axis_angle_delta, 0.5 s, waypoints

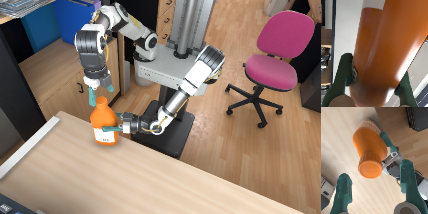R 562 -113 1010, 1 8 -100, -99 16 0, 72. L 565 -101 877, 37 -93 0, 93 37 0, 61. Camera 964 212 1512, -65 -18 -73, -38 92 11

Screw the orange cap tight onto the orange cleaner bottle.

right position: -6.2 -0.8 3.4; rotation: -0.99 0.16 -0.01 4.8
left position: 1.7 3.2 1.3; rotation: -0.49 -0.19 0.85 0.3; gripper: 5.7
